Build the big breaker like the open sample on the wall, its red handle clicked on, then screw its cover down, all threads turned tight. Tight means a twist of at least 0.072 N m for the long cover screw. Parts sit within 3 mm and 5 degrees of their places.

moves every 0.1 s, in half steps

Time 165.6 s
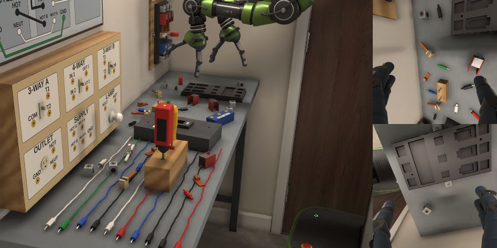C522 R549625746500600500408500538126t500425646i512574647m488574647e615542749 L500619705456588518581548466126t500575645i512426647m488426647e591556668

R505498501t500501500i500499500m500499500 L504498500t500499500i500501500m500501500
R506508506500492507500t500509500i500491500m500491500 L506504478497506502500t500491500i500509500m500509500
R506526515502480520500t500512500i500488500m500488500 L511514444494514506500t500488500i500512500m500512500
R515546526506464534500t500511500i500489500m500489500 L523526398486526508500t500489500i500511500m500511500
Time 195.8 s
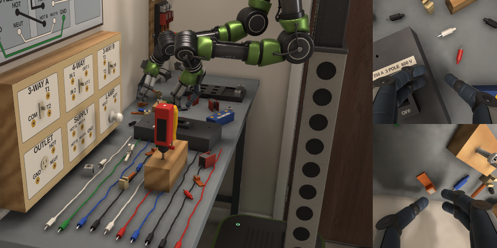C522 R460648689464586463538477410021t500481646i512519647m488519646e568577717 L502636633477597512568507573031t500525645i512477647m488477646e590578618

L460488417513398476500
L460490414512398477500
L460494414509398476500
L464498412507396477500
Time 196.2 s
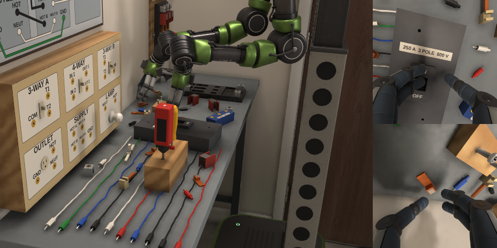C522 R460649688464586463538477410021t500481646i512519647m488519646e568577717 L495635618485599508516495599031t500525645i512477647m488477646e584579623

L464502412507396480500
L467508413503396482500
L467514413501396483500
L467520413500396484500
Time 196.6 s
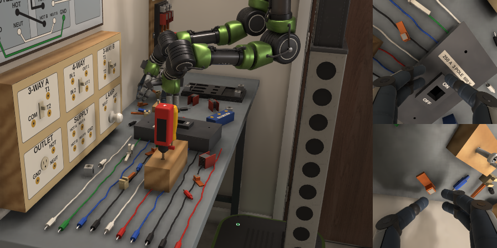C522 R460648688464586463538477410021t500481646i512519647m488519646e568577717 L489637603493600504457494590031t500525645i512477647m488477646e579580623

L469526414498396485500
L468534415496396486500
L471542420495400487500
L476550433494418490500
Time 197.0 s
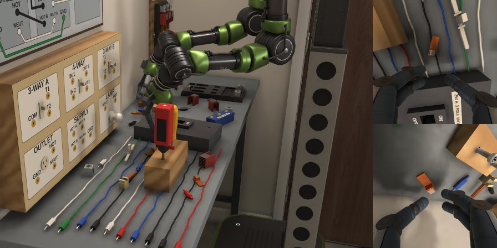C522 R460649688464586463538477410021t500481646i512519647m488519646e568577717 L484643589501600501414500551031t500525645i512477647m488477646e574580622

L482550450493438492500
L491538473493464497500
hold
hold
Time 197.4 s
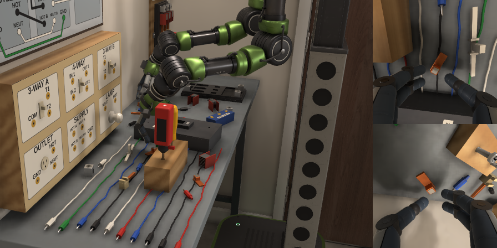C522 R460649688464586463538477410021t500481646i512519647m488519646e568577717 L482649584504600499405504532031t500525645i512477647m488477646e572580620

L503500501
hold
L503498501500500500500
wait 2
R501498502
hold
R502498503
hold
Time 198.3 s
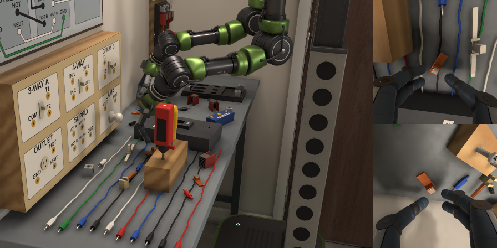C522 R460648689464586463538477410021t500481646i512519647m488519646e568577717 L482649584503600499405504532031t500525645i512477647m488477646e572580621

hold
hold
R500510500500498500500i500499500m500499501 L501510502500502500500t500497500i500504500m500503500
R499522498 L501522502t500496500i500505500m500504500
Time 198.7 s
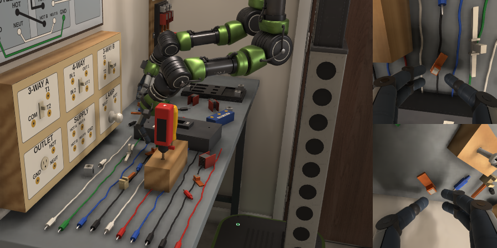C522 R460649689465586463539477411021t500481646i512518647m488519647e567577717 L482650584504600499405504532028t500524645i512478647m488478646e572580621

R499530498 L501530502t500496500
R499530498500498500500 L501530502t500496500i500505500m500504500
R502522499 L503522501t500496500i500505500m500504500
Lt500496500i500505500m500504500
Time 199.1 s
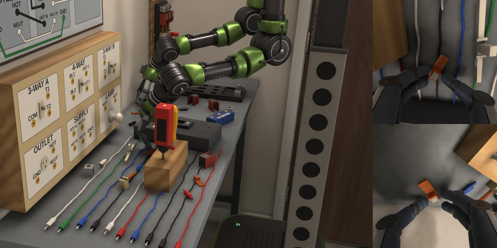C522 R459654688465586462539477411020t500481646i512518647m488518647e565576716 L482655584504600499406504533018t500519645i512484647m488483646e571580620

Lt500496500i500505500m500504500
Lt500496500i500505500m500504500
Lt500496500i500505500m500504500
Lt500496500i500505500m500504500
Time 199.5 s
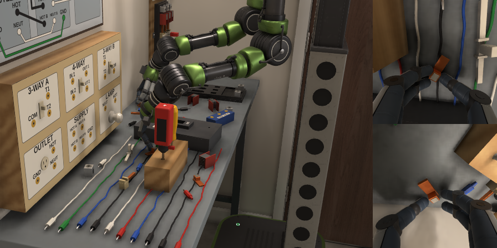C522 R459654688465586462540477411020t500481646i512518647m488518647e565576716 L482655584504600499406504533010t500515645i512488647m488487646e571580620

Lt500501500i500501500m500504500
Rt500499500 Li500500499m500504500
Li500500499m500504500
Lm500504500
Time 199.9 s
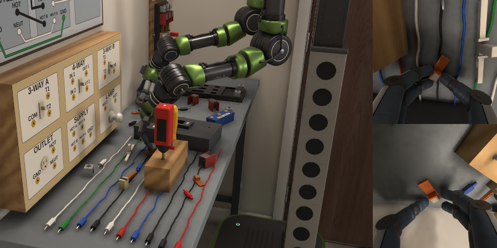C522 R459654688465586462540477411020t500481645i512518647m488518647e565576716 L482655584504600499406504533009t500516645i512488647m488492646e571580620

Lm500504500
L501496502t500499500i500501500m500501500
L501488502t500495499i500504499m500502499
L501476502t500492497i500507498m500504498
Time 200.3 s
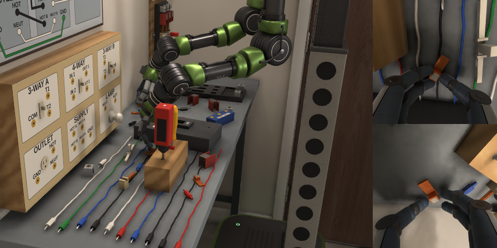C522 R459654688465586462540477411020t500481645i512518647m488518647e565576716 L482654584504600499406504533006t500515645i512489647m488494646e571580620

L503462501t500492497
L503452501t500492497i500508497m500505498
Rt500498501 L503460501t500493498
Lt500494498i500509497
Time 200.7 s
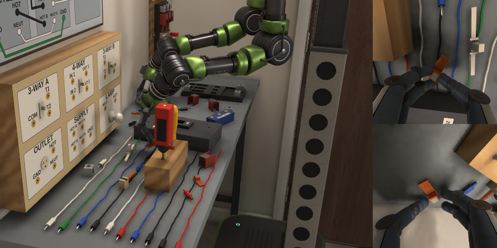C522 R459654688465586462540477411020t500481645i512518647m488518647e565576716 L482648584503600499406504533003t500513645i512489647m488496645e572580621

hold
hold
hold
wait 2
L502498503
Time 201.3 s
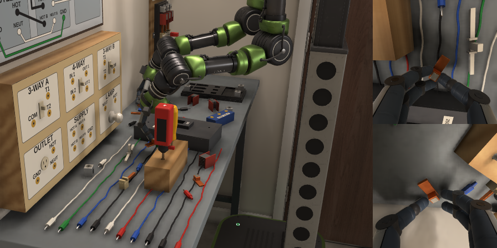C522 R459654688465586462540477411020t500481645i512518647m488518647e565576716 L482647584504600499406504533003t500513645i512489647m488496645e572580621

hold
hold
hold
Rt500503501i500495500m500495500 Li500510496m500503499
Rt500505500i500494500m500494500
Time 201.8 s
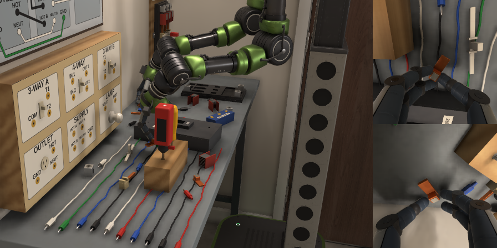C522 R459654688465586463540477411017t500482646i512516647m488516647e565576716 L482647585504600499406504533003t500513645i512489647m488496645e572580621

Rt500505500i500494500m500494500
Rt500506500i500494500m500494500
R503500501t500505500i500494500m500494500
Rt500500499i500499500m500494500
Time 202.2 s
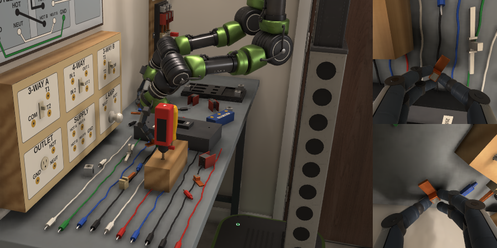C522 R460654688465586462540477411007t500487646i512512648m488509647e565576717 L482647585504600499406504533003t500513645i512489647m488496645e572580621

Rt500502499i500497499m500498499
Rt500506498i500494497m500497498
Rt500509497i500492496m500496497
Rt500510496i500491496m500495497
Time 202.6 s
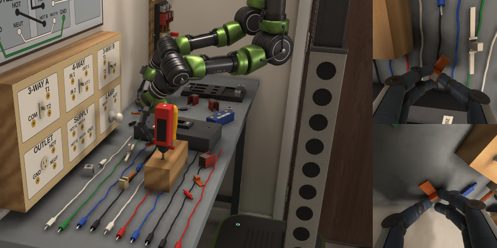C522 R460654688465586462539477411003t500488645i512512647m488505645e565576717 L482647585504600499406504533003t500513645i512489647m488496645e572580621

Ri500490496
Rt500505498i500491497m500500501
Rm500501501
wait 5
R504498502
R513498506m500499500
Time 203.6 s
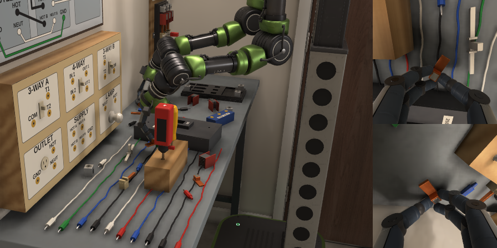C522 R460654688465586462539477411003t500489645i512513647m488504645e565576717 L482647585504600499406504533003t500513645i512489647m488496645e572580621

R524496513500502500500
R534496517
R537496520500504500500
R527498514
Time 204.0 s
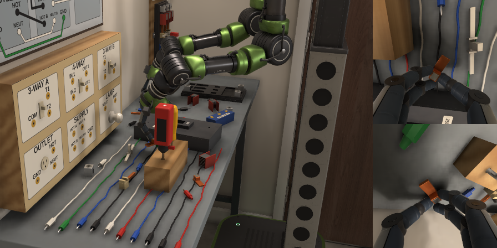C522 R464654690465586463539477411002t500489645i512513648m488504645e570578718 L482647585504600499406504533003t500513645i512489647m488496645e572580621

Li500511495m500502499
hold
hold
Rt500503499i500493497m500499499
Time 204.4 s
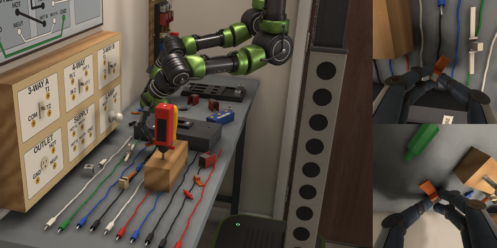C522 R465654691465586463538477410002t500489645i512513648m488504645e572578719 L482647585504600499406504533003t500513645i512490647m488496645e572580621

Rt500501500i500497499m500500499
Rt500499500i500501500m500501500
Rt500498500i500502500m500503501
Rt500497500i500504500m500504501
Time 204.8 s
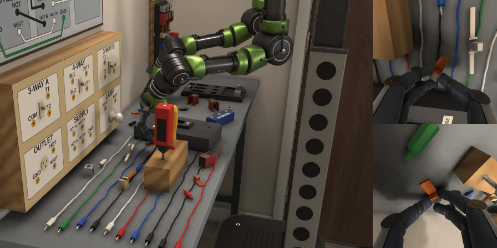C522 R465654691465586463538477410005t500487645i512514648m488504645e572578719 L482647585504600499406504533003t500513645i512490647m488496645e572580621

Rt500496500i500504500m500505501
R503500501t500488500i500510499m500516501
Rt500488500i500511499m500519501
Rt500490500
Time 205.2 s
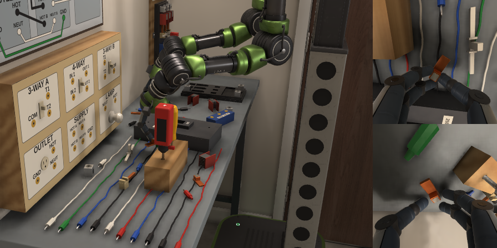C522 R465654691464586463538477410024t500479645i512522647m488517646e572578719 L482647585504600499406504533003t500513645i512490647m488496645e572580621

Rt500492500
Rt500493501i500501500
Rt500493501
Rm500501500
Rt500494501
hold
R502502503
R502496503
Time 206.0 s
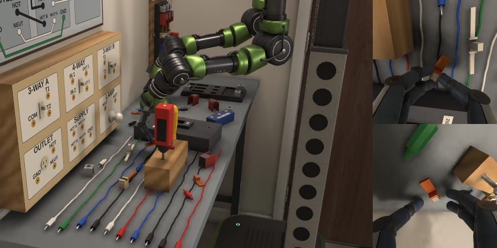C522 R465654691464586463538477410037t500473645i512526647m488526647e572578719 L482647585504600499406504533003t500513645i512490647m488496645e572580621

R504474502t500495501
R503450501502500496500
R501430497516500481500t500500501
R500428496534502463500t500503500
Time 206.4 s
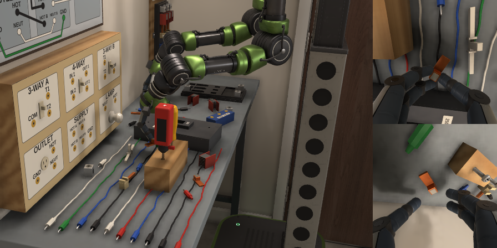C522 R466648692467588465537478410041t500468646i512526647m488526647e572578719 L482647585504600499406504533003t500513645i512490647m488496645e572580621

R495454491547504446500t500504500
R494488490553504440500
R493522492543504451500
R495538496527502467500
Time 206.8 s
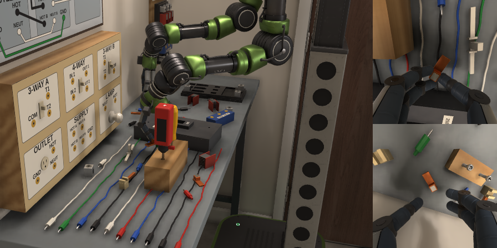C522 R465644691494599490531493405038t500472646i512526647m488526647e553570709 L482647585504600499406504533003t500513645i512490647m488496645e572580621

R498532501
R502518503504500495500
hold
hold
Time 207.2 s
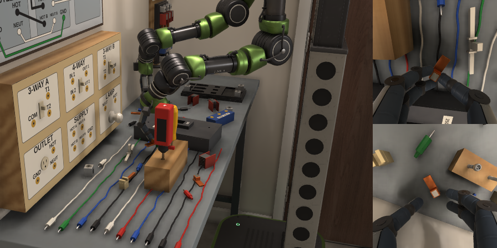C522 R465649691501600496530496405037t500472646i512526647m488526647e547567706 L482647585504600499406504533003t500513645i512490647m488496645e572580621

L503498501
hold
R502504499t500506500i500495500m500495500
R504514500500502500500
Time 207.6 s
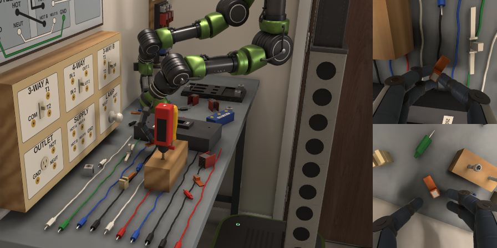C522 R465649691501600496530496405036t500473646i512526647m488526647e547566706 L482647585504600499406504533003t500513645i512490647m488496645e572580621

R506524499500504500500t500506500i500495500m500495500
R504530500t500506500i500495500m500495500
R504528500t500506500i500495500m500495500
Rt500506500i500495500m500495500
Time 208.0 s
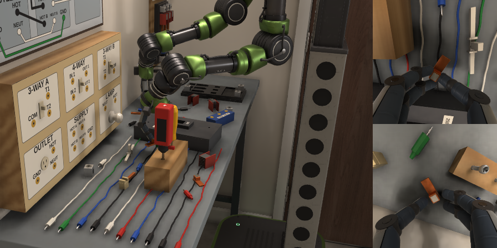C522 R465653691501600496528496404021t500481646i512519647m488519647e545565705 L482647585504600499406504533003t500513645i512490647m488496645e572580621

Rt500506500i500495500m500495500
Rt500506500i500495500m500495500
Rt500506500i500495500m500495500
Rt500506499i500495500m500495500
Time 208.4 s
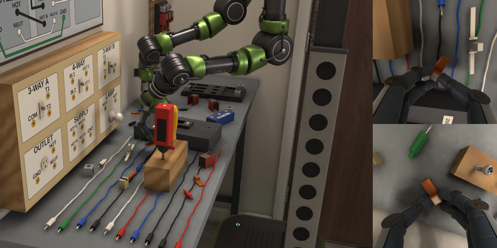C522 R465654690501600496528496404010t500487646i512514647m488514647e544565705 L482647585504600499406504533003t500513645i512490647m488496645e572580621

Rt500501499i500499500m500495500
Rm500495500
Rm500495500
Rm500495500
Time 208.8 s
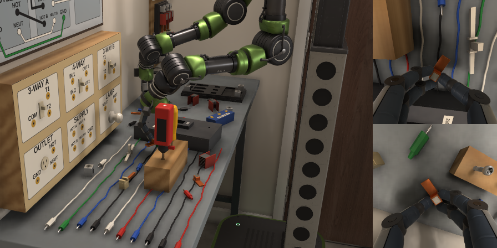C522 R465654690501600496528496404007t500488646i512514647m488508647e544565705 L482647585504600499406504533003t500513645i512490647m488496645e572580621

Rt500503499i500496499m500499499
Rt500507498i500494498m500498498
R501494502t500510496i500491497m500496497
R503484501
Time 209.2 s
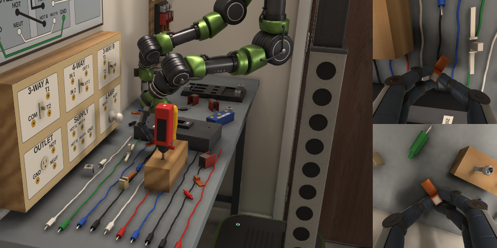C522 R465654690501600496528496404003t500490645i512514647m488506645e544565705 L482647585504600499406504533003t500513645i512490647m488496645e572580621

R503470501i500491497
R504456502
R504456502t500507497i500490496
R504468502
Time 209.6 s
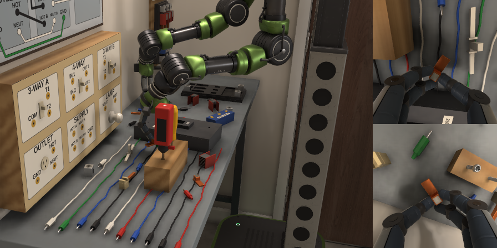C522 R465649690501600496528496404003t500490645i512514647m488505645e547566706 L482647585504600499406504533003t500513645i512490647m488496645e572580621

hold
Lt500495499i500511495
hold
hold
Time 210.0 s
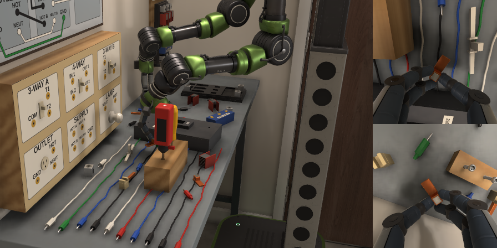C522 R465647690501600496528496404002t500490645i512514647m488505645e547567706 L482647585504600499406504533004t500514645i512490646m488496645e572580621

R506480506499512503500
R512464512497528507500
R522456522494554513500
R534464529492574519500 Lt500493497i500509496m500501500
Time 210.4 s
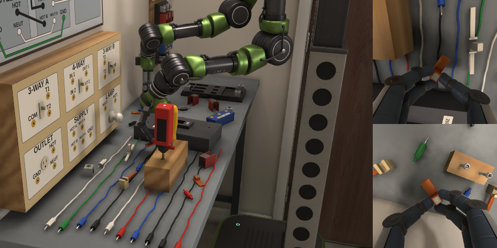C522 R466643692497600495516495401002t500490645i512514647m488505645e550569708 L482647585504600499406504533004t500514646i512490646m488496645e572580621

R539476535487590522500
R540486536483596522500
R541492538480600521500
R541496538476600519500
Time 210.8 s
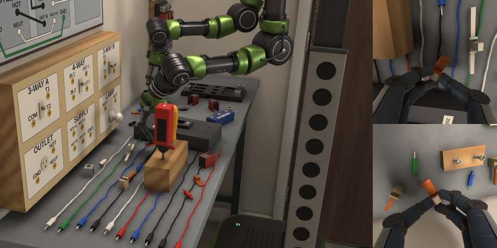C522 R472640697481598492465486407002t500490645i512514647m488505645e558573713 L482647585504600499406504533003t500514645i512490646m488496646e572580621

R542500540473600516500
R543502542469598514500
R545504541467598511500
R548504541465598507500
